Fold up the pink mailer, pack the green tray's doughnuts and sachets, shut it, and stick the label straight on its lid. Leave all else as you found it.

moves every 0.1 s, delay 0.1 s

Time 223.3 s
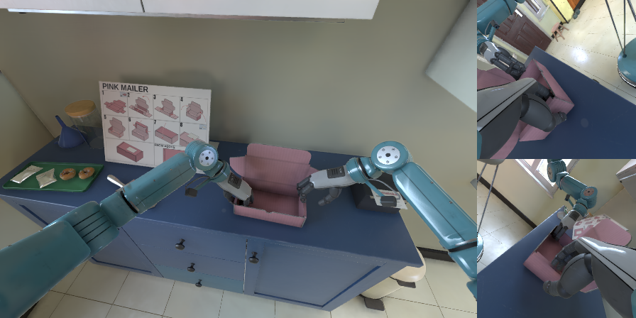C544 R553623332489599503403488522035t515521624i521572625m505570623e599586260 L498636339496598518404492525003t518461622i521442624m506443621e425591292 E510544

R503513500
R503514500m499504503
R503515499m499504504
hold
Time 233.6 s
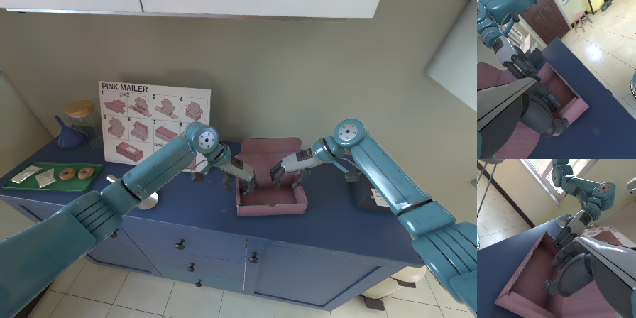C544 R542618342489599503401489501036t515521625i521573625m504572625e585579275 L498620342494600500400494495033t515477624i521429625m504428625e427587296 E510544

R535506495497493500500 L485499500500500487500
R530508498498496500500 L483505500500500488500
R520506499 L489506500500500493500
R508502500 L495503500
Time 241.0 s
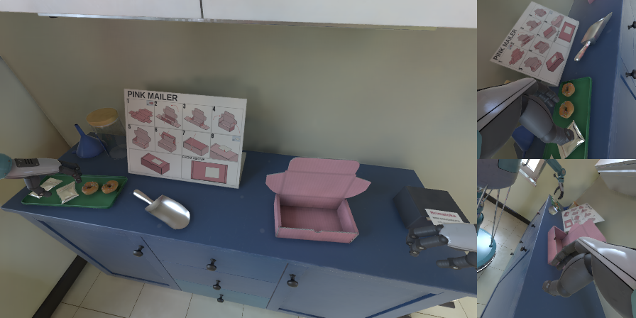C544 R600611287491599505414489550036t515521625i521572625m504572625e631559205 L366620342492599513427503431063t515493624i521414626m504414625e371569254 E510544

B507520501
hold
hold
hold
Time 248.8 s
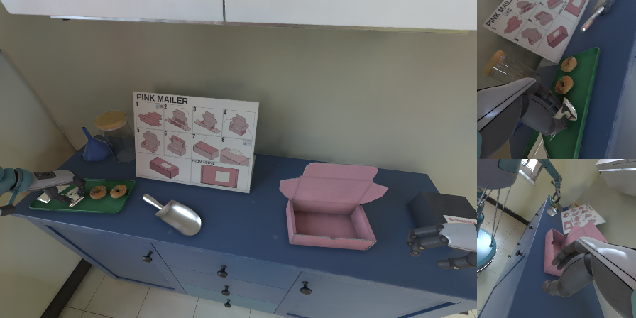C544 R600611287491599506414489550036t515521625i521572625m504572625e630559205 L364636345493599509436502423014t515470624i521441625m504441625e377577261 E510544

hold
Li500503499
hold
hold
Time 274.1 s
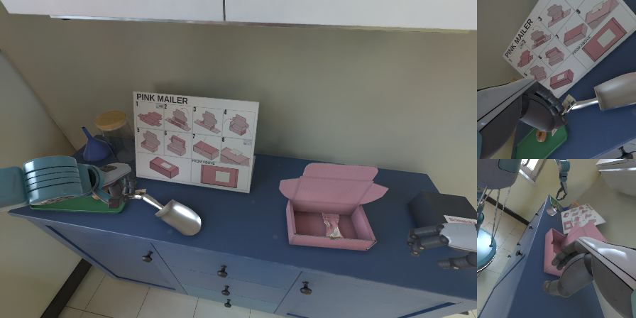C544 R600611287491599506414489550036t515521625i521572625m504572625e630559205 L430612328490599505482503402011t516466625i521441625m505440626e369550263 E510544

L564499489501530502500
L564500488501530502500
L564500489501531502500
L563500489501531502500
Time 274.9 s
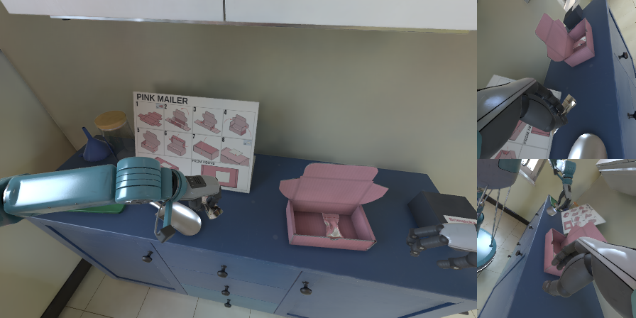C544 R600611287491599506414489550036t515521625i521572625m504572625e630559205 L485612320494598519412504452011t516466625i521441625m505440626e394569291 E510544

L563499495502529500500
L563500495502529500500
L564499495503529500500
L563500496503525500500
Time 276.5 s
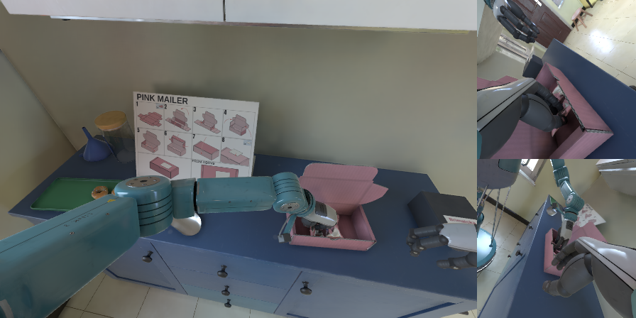C544 R600611287491599506414489550036t515521625i521572625m504572625e630559205 L553635319506597525400504508011t516466625i521441625m505440626e456580300 E510544

hold
hold
Lt499499499i500499500m500501499
Lt499507500i500491501m499493500
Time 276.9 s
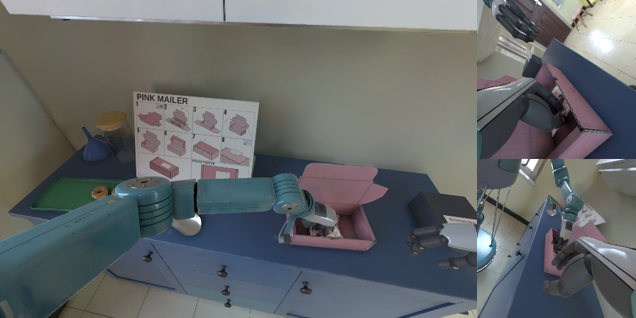C544 R600611287491599506414489550036t515521625i521572625m504572625e630559205 L553635319506597525400504508011t516466625i521441625m504440626e456580300 E510544

Lt499519500i500480501m500482500
Lt500524500i500475500m500478499
Lt500519500i500479499m500480499
Li500485498m500486498
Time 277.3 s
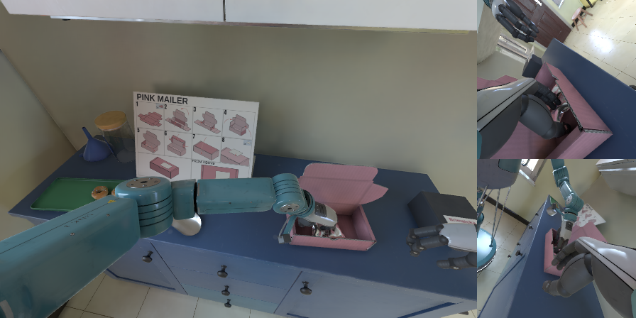C544 R600611287491599506414489550036t515521625i521572625m504572625e630559205 L553635318506597525400504508056t515488625i521417626m504417625e456580300 E510544

Li500496500m500495500
Li500501500m500501500
hold
Li500502500
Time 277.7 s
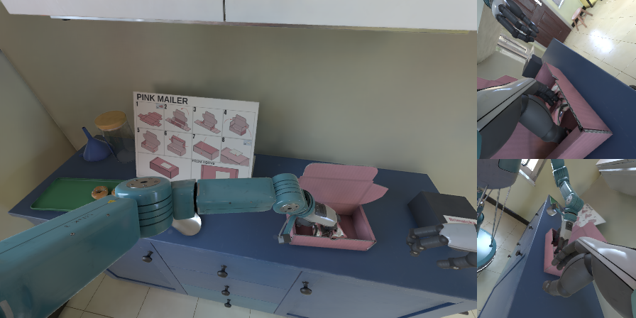C544 R600611287491599506414489550036t515521625i521572625m504572625e630559205 L553635319506597525400504508064t515492625i521413625m504414625e456580300 E510544

hold
hold
L500496500
L500484500
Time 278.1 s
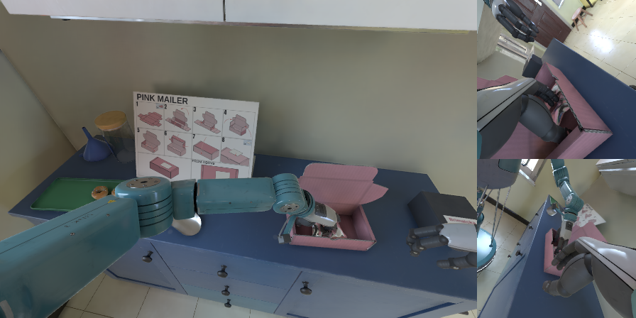C544 R600611287491599506414489550036t515521625i521572625m504572625e630559205 L553634318506597525400504508064t515492625i521414625m504414625e456580300 E510544

L497469500
L490455500e487478515
L479451500
L459463499
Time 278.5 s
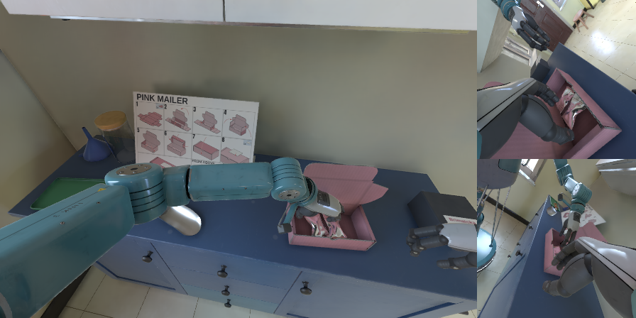C544 R600611287491599506414489550036t515521625i521572625m504572625e630559205 L548618318506596526400504508063t515492625i521414625m504414625e450572305 E510544

L442478497
L433489496498498501500
L431496496498496501500
L431500498498493501500
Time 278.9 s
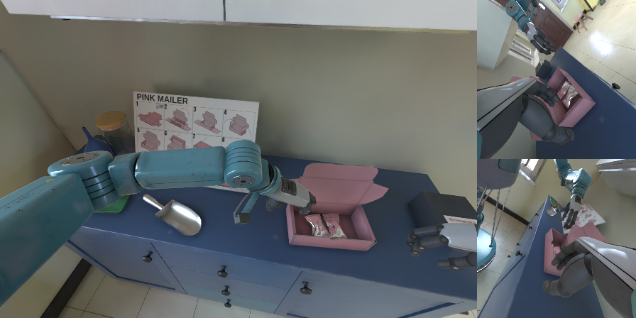C544 R600611287491599506414489550036t515521625i521572625m504572625e630559205 L522611317505597525400504505063t515492625i521414625m504414625e424570305 E510544

L431502500498491501500
L431502502498490500500e436488475
L431502503498490500500
L431502505499490501500
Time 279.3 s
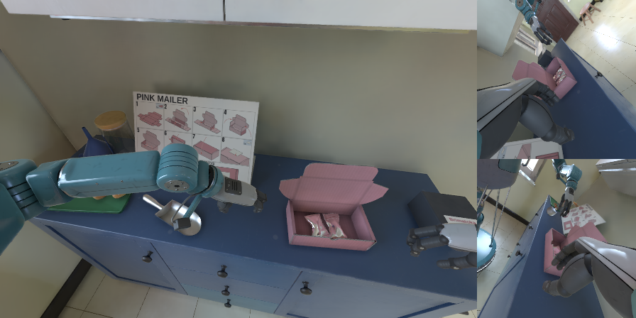C544 R600611287491599506414489550036t515521625i521572625m504572625e630558205 L493611318502597523400505491063t515492625i521414625m504414625e397566294 E510544

L432502507499490501500
L432501509499490500500
L432501511498490500500
L433501512498490500500
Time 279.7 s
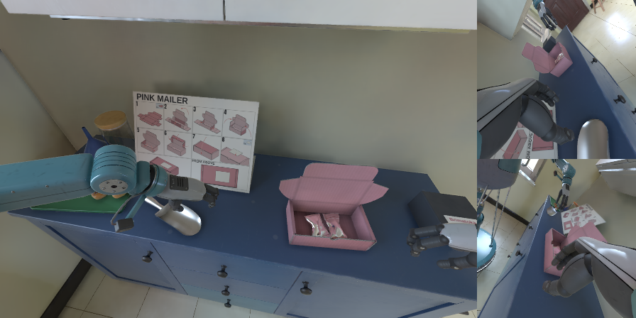C544 R600611287491599506414489550036t515521625i521572625m504572625e630558205 L464612321499598522403504477063t515492625i521414625m504414625e376556276 E510544

L433502512499490501500
L433504514499489501500
L434506516499489500500
L434507518499490500500
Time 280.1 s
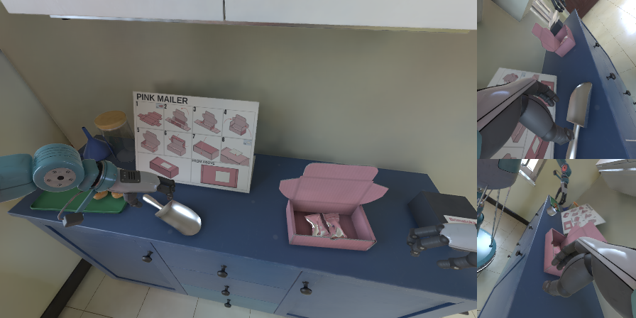C544 R600611287491599506414489550036t515521625i521572625m504572625e630558205 L435613327496598520408504462063t515492625i521414625m504414625e367546261 E510544

L435508520499490500500
L439509526499490500500
L444510533498491500500
L448512541498492499500
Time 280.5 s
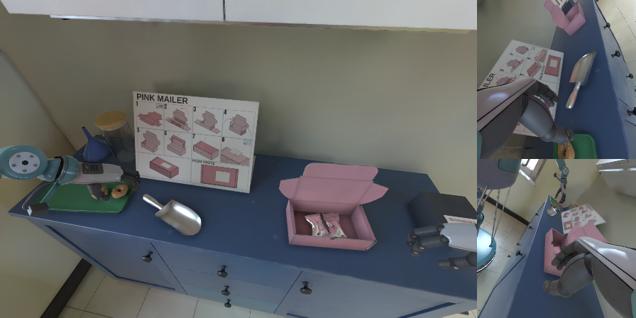C544 R600611287491599506414489550036t515521625i521572625m504572625e630558205 L409617338494598517414503449063t515492625i521414625m504414625e366544258 E510544

L457511540498493499500
L476507523
L493502507
hold
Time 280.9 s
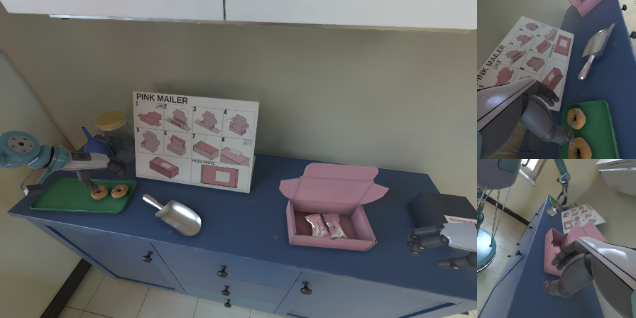C544 R600611287491599506414489550036t515521625i521572625m504572625e630558205 L397620349494599515417503444063t515492625i521414625m504414625e369549264 E510544

L501500500
L501503501500496500500t500498499i500502500m500502500
L504513504498485499500t500495500i500505500
L505523506497479499500t500501500i500501500m500501500
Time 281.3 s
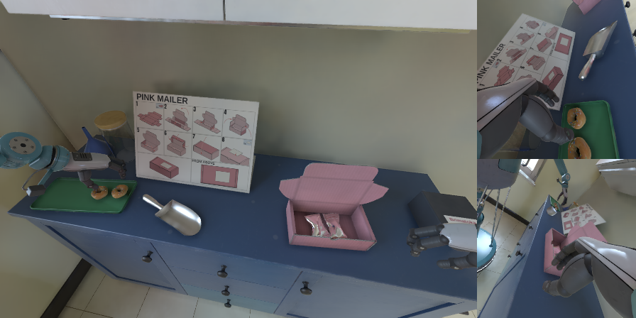C544 R600611287491599506414489550036t515521625i521572625m504572625e630558205 L398622349493599513423503436060t515490624i521416625m504415625e369549265 E510544

L505528505498484499500t500501500e504505507
L502528502500492499500t500501500
L500522501
L500516499
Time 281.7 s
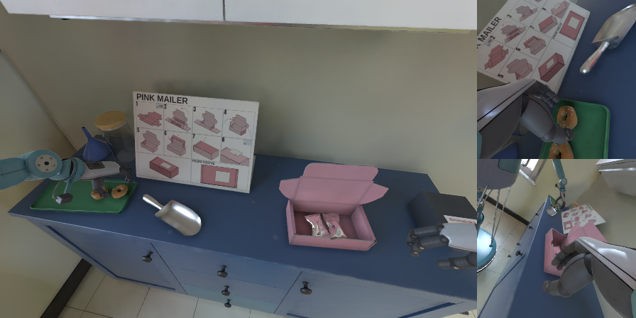C544 R600611287491599506414489550036t515521625i521572625m504572625e630558205 L399634351493599510434503425060t515491625i521416625m504415625e371553268 E510544

hold
L500502500
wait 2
Lt500497500i500504500m500504500
Lt500495500i500505500m500505500
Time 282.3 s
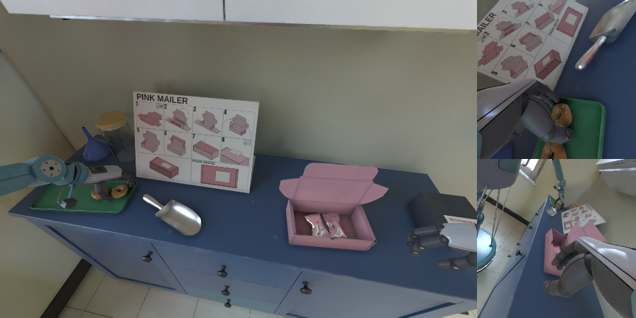C544 R600611287491599506414489550036t515521625i521572625m504572625e630558205 L399635350493599511434503425059t515490625i521416625m504416625e371553268 E510544

Li500505500m500505500
Lt500496500i500505500m500505500
Lt500496500i500505500m500505500
Lt500496500
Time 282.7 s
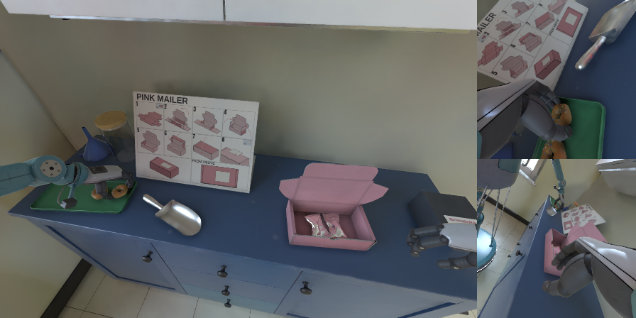C544 R600611287491599506414489550036t515521625i521572625m504572625e630558205 L399635350493599511434503425047t515486625i521423625m504424625e371554268 E510544

Lt500499500i500501500m500499500
Lt500497500i500501500m500499500
hold
Lt500496500i500503500m500502500
hold
Lm500503500
L500499500t500495499i500504499
L500496500
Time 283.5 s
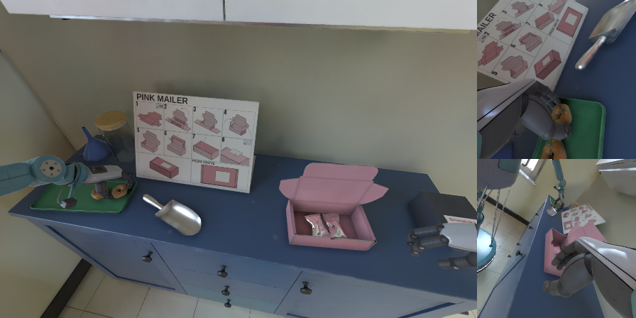C544 R600611287491599506414489550036t515521625i521572625m504572625e630558205 L399635350493599510434503425045t515484625i521424625m504424626e371553268 E510544

L500492500i500503500
L500486499
L500480497
L499474495
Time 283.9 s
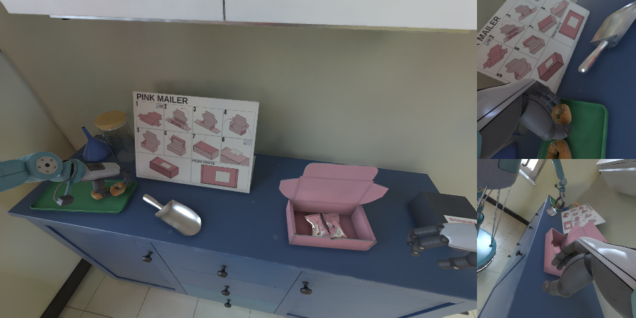C544 R600611287491599506414489550036t515521625i521572625m504572625e630558205 L399630350493599511434503425044t515484624i521424626m504424626e370551266 E510544

L499475495
L500485497
hold
hold
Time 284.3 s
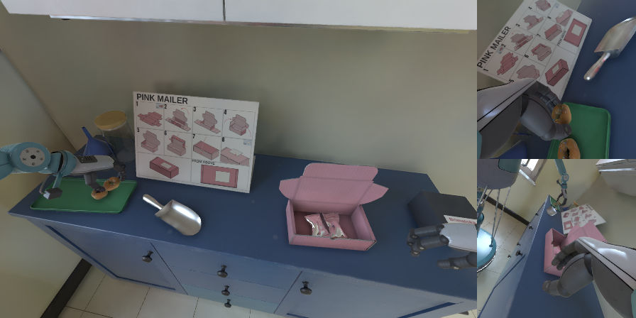C544 R600611287491599506414489550036t515521625i521572625m504572625e630558205 L399623349493599511434503425044t515483624i521425626m504424626e368548263 E510544

hold
L513494487500503501500
L525489475501506501500
L531486469502507501500
L533487469502507502500
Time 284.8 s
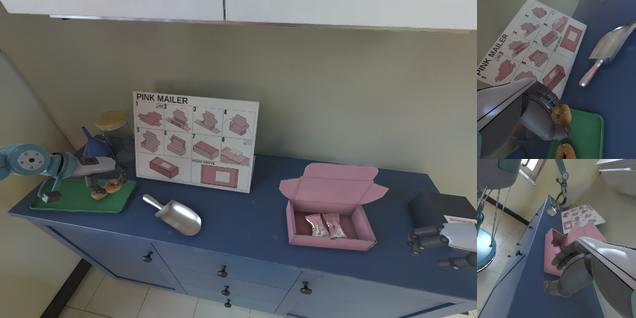C544 R600611287491599506414489550036t515521625i521572625m504572625e630558205 L405620342492599512430503429044t515483624i521425626m504425626e366544258 E510544

L539488473502509501500
L546490477501510501500
L553492480501512501500
L559493482501513500500t501496500i500503499m500502499
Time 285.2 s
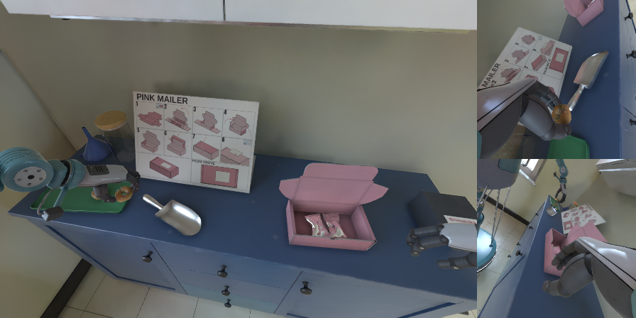C544 R600611287491599506414489550036t515521625i521572625m504572625e630558205 L423615331491598516421503439043t515483624i521425626m504425626e366544257 E510544

L562494484501513500500
L563494484501513500500
L563496486501513500500e519519537
L563498489501514500500
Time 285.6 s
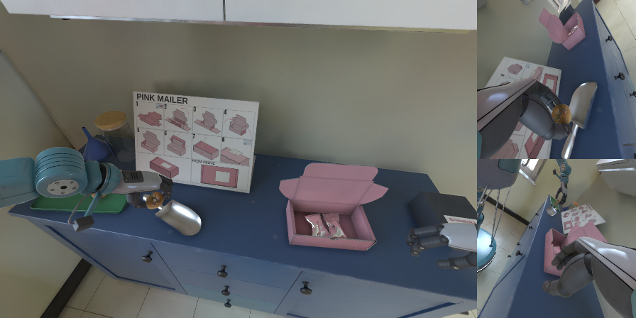C544 R600611287491599506414489550036t515521625i521572625m504572625e630558205 L449612324494598519411504455043t516483624i521425625m504425625e372551270 E510544

L563499490501514500500
L563499490501513500500
L563499490501513500500
L564499492501513500500
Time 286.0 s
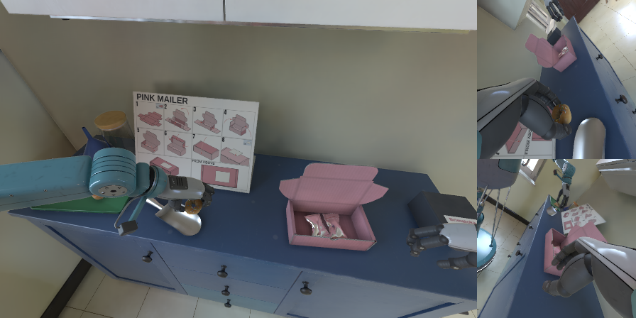C544 R600611287491599506414489550036t515521625i521572625m504572625e630558205 L480612319498598522403503476043t516483624i521425625m504425625e387561288 E510544

L564499494501513500500
L564499496501513499500e554510533
L564499497501513499500
L564499498502513499500
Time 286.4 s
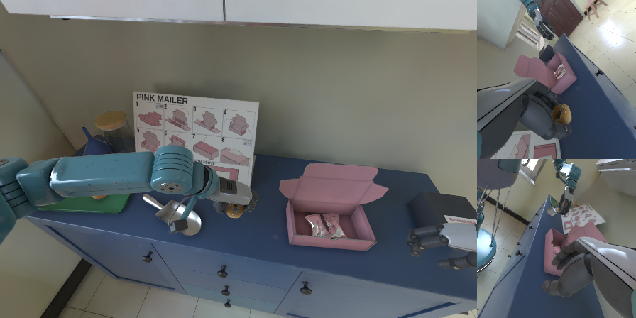C544 R600611287491599505414489550036t515521625i521572625m504572625e630558205 L507611317503597523400504495042t516483624i521425625m504425625e410566302 E510544

L564500499502511500500
L564500500501508500500
L564501500501505499500
L564502502
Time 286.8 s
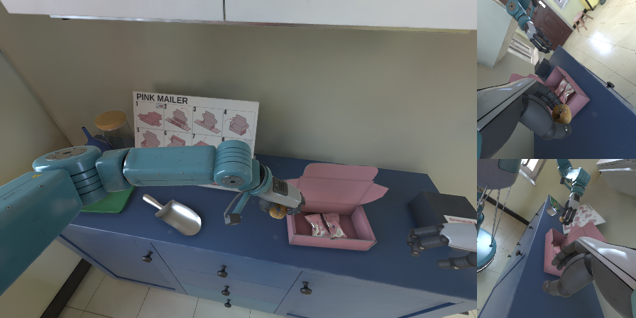C544 R600611287491599505414489550036t515521625i521572625m504572625e630558205 L531611317505597524400503508042t516483624i521425625m504425625e437568308 E510544

L564503503e563497496
L563504502501500499500e562493492
L557511501e557490488
L547520502e549496484
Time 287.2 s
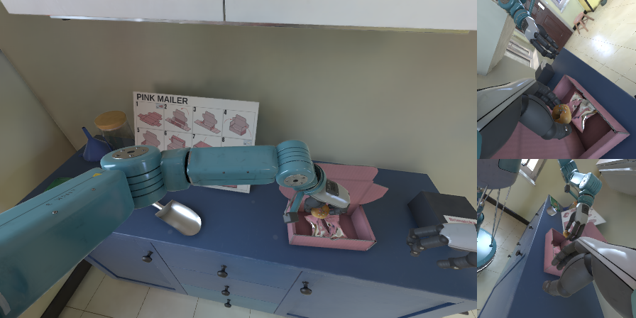C544 R600611287491599505414489550036t515521625i521572625m504572625e630558205 L558613317506597524400503509042t516483624i521425625m504425625e463565304 E510544

L529530502501499499500e532507484
L512537501e516517486
L502534502e506520488
L500526501e503517491
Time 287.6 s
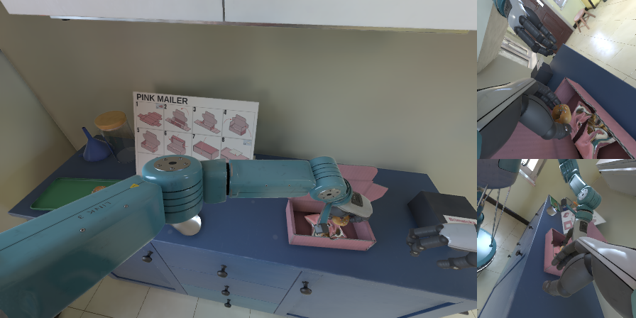C544 R600611287491599506414489550036t515521625i521572625m504572625e630558205 L569626318506597525400504508042t516483624i521425625m504425625e473570298 E510544

L500514500
L499505500501500500500
hold
hold
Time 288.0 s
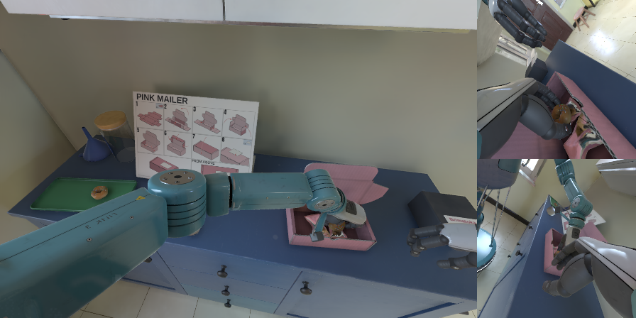C544 R600611287491599506414489550036t515521625i521572625m504572625e630558205 L569631318506596526400504508042t516483624i521425625m504425625e473572297 E510544

hold
Lt499498500i500501500
Lt500499500i500501500m500501500
Lt500501500i500499500m500499500
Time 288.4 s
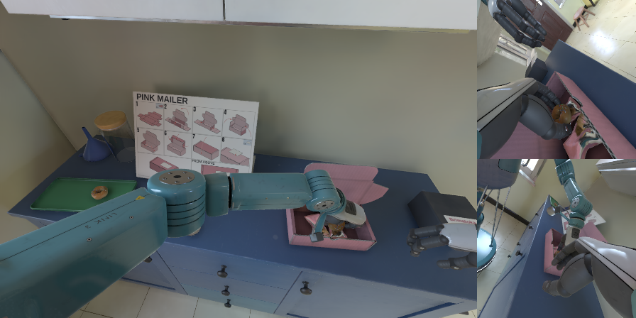C544 R600611287491599506414489550036t515521625i521572625m504572625e630558205 L569631318506596526400504508043t515483625i521425625m504425625e473572297 E510544

Lt500502500i500498500m500498500
Lt500502500i500497500m500497500
Lt500503500i500497500m500497500
Lt500507500i500492500m500492500
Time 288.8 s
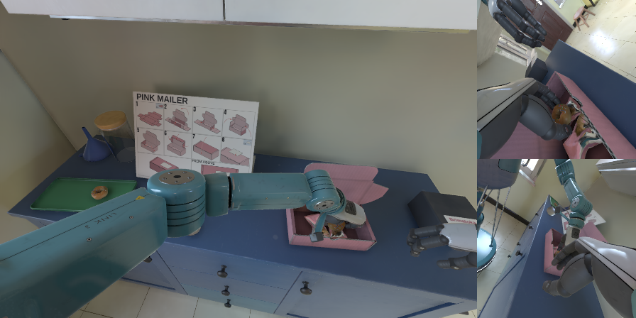C544 R600611287491599506414489550036t515521625i521572625m504572625e630558205 L569631318506596526400504508047t515485625i521423625m504423625e473572297 E510544

Lt500507500i500492500m500492500
hold
hold
hold
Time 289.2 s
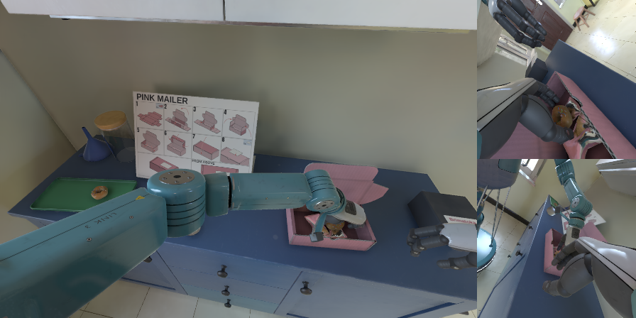C544 R600611287491599506414489550036t515521625i521572625m504572625e630558205 L569631318506596526400504508062t515492625i521415625m504415625e473572297 E510544

hold
hold
hold
L500494500
L501482500
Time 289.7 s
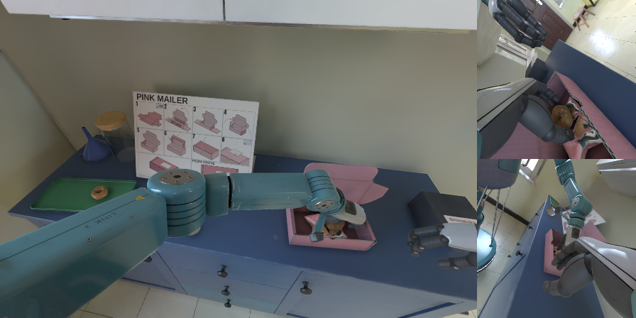C544 R600611287491599506414489550036t515521625i521572625m504572625e630558205 L569630318506596526400504508063t515492625i521415625m504415625e473572297 E510544

L494469501
L481459500
L465461500
L449474499499500500500
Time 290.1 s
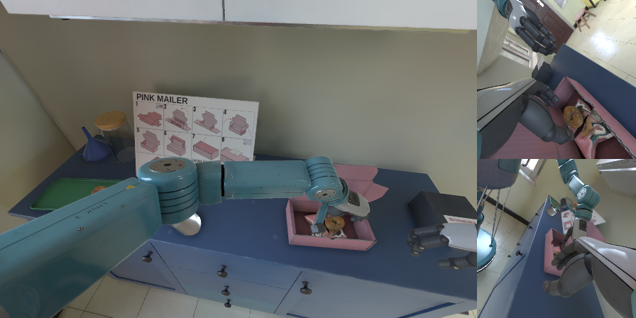C544 R600611287491599506414489550036t515521625i521572625m504572625e630558205 L564617318506596526400504508063t515492625i521415625m504415625e463567304 E510544

L438487499e437496516
L433495498498500501500e434497510
L431498498498499501500e433498502
Re499503500 L431499498498498501500e433498495
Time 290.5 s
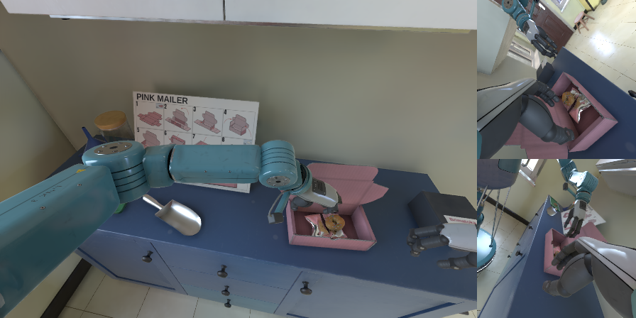C544 R600611287491599506414489550036t515521625i521572625m504572625e630558205 L534611317506597525400504508063t515492625i521415625m504415625e436566308 E510544

L432500499498496501500e434497490
L432502501498493501500e436496484
L432502502498490501500e437494478
L432502503499489501500e439491472
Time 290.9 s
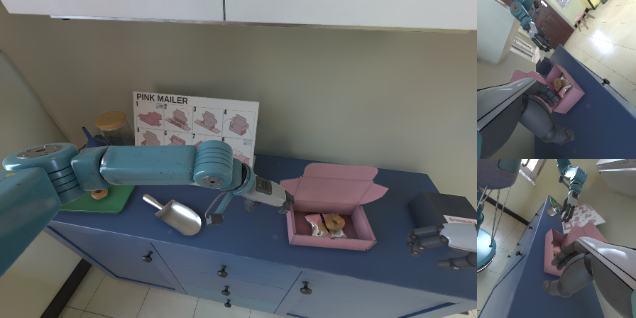C544 R600611287490599506414489550036t515521625i521572625m504572625e630559205 L509611317504597524400504500063t515492625i521415625m504415625e408564302 E510544

L432502503499490501500
L433502504498490500500
L433501506498489500500
L434501509499489501500
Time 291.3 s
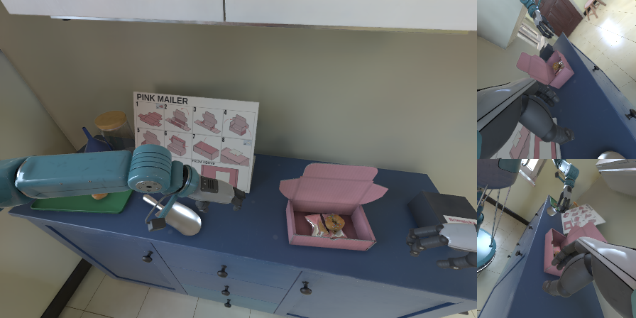C544 R600611287491599506414489550036t515521625i521572625m504572625e630559205 L477612320500597522402504482063t515492625i521415625m504415625e384558286 E510544

L434501510499489501500
L434501511499489500500
L434501512499489500500
L434502512499490500500
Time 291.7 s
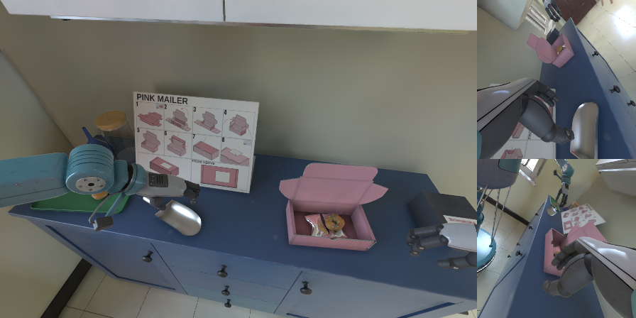C544 R600611287491599506414489550036t515521625i521572625m504572625e630559205 L452612324497598521405504469063t515492625i521415625m504415625e370549267 E510544

L434504513499490500500
L435505516499489500500
L435506517498489500500
L435506517499489500500
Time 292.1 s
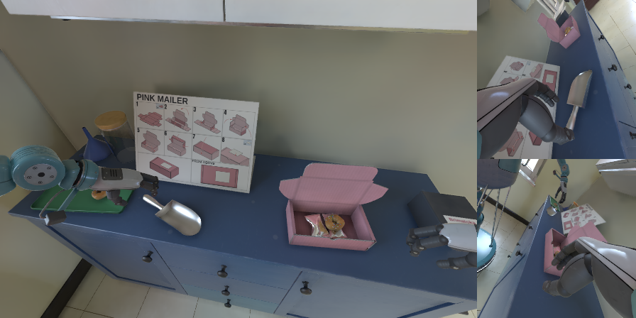C544 R600611287491599506414489550036t515521625i521572625m504572625e630559205 L424614330495598519411504454063t515492625i521415625m504415625e366542256 E510544

L436507518499489500500
L439509522499490500500
L441510528499490500500
L443512533499490500500
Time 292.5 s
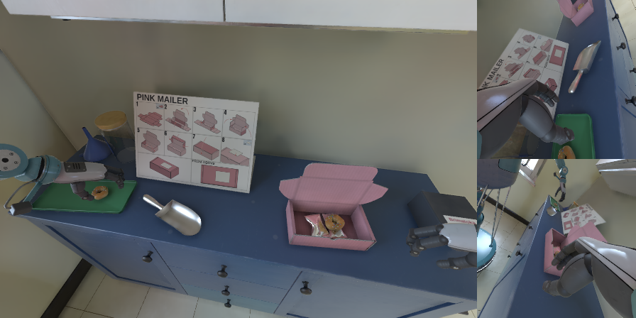C544 R600611287491599506414489550036t515521625i521572625m504572625e630559205 L397617338493598516419504441063t515492625i521415625m504415625e366543256 E510544

L455510529499492500500
L477506515499496500500
hold
hold
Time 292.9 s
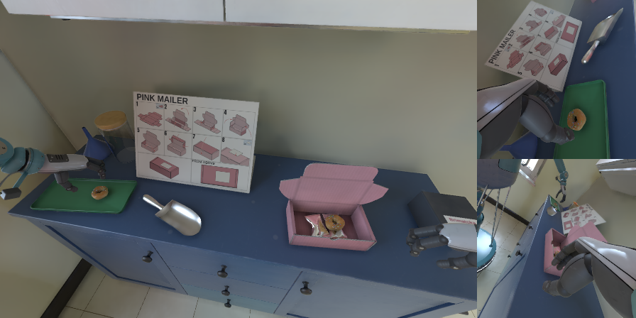C544 R600611287491599506414489550036t515521625i521572625m504572625e630559205 L382620348492599514425503434063t515492625i521415625m504415625e368547262 E510544

hold
Rt500499500i500502500
Rt500493501i500509502m500505501
Rt500482501i500518502m500515502
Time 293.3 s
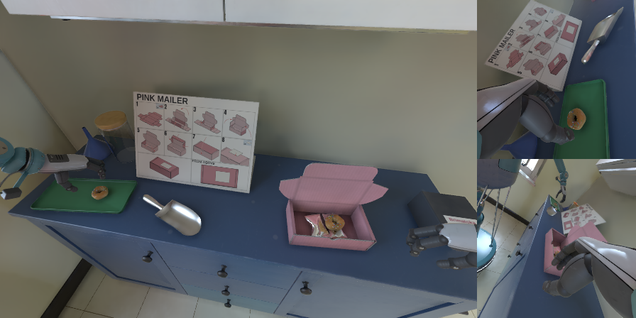C544 R600611287491599506414489550037t515521625i521573625m504573625e630559205 L382620347492599514425503434063t515492625i521415625m504415625e368546261 E510544

Rt500473499i500527499m500526501
Rt500474497i500524497m500527499
Rm500519498
hold
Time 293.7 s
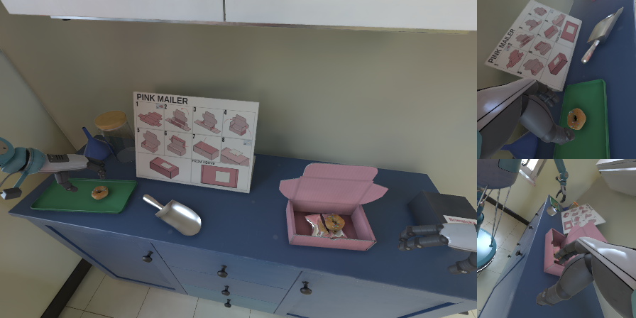C544 R600611287491599506414489550094t515493624i521603625m504601626e630559205 L382620348492599514425503434063t515492625i521415625m504415625e368546261 E510544

hold
hold
L500502501t500499500
L502515504499500499500
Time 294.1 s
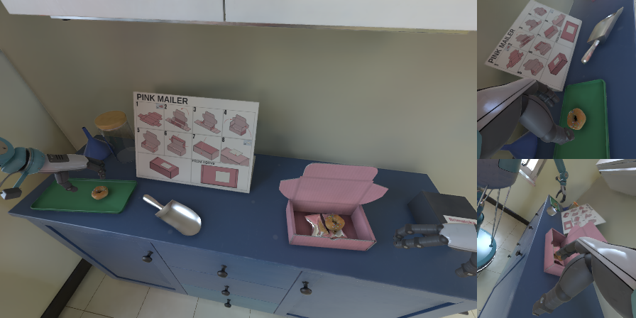C544 R600611287491599506414489550096t515488623i521606624m504606625e630559205 L382621348492599514425503434062t515492625i521415625m504415625e368547262 E510544

L504529506497500498500
L503531505
L501525502
L500518500
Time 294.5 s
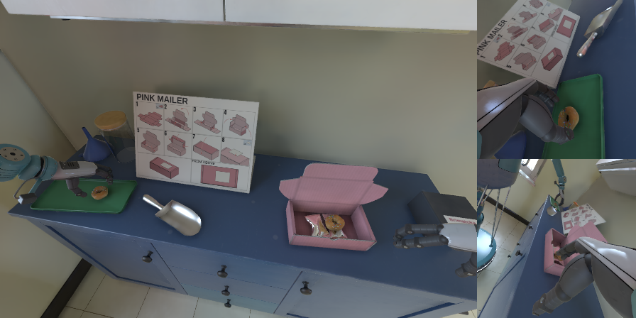C544 R600611287491599506414489550096t515488623i521606624m504606625e630559205 L383632349494599511425502434062t515491625i521415625m504415625e371553267 E510544

L500513500
L500507500
hold
hold
